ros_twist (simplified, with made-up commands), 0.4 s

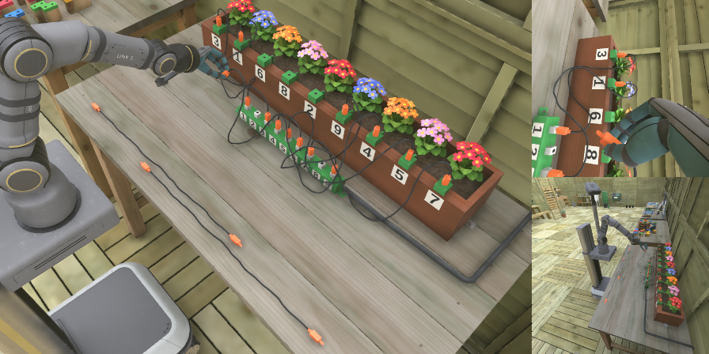R 584 0 210, 49 -41 -76, 76 64 15, 8, tips 13 28 104, 17 49 105, 3 49 105. Base. Camera 21 -801 1035, 40 45 -79, 75 -66 0

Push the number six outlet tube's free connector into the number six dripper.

twist: {linear: {x: 0.223, y: 0.037, z: -0.001}, angular: {x: -0.57, y: -0.34, z: 0.27}}
gripper: {position: 0.000}
thumb: {thumb_x: 0.000, thumb_y: 0.000, thumb_z: 0.000}
index: {index_x: 0.000, index_y: 0.000, index_z: 0.000}
middle: {middle_x: 0.000, middle_y: 0.000, middle_z: 0.000}
cmd_vel: {linear: {x: 0.000, y: 0.000}, angular: {z: 0.000}}
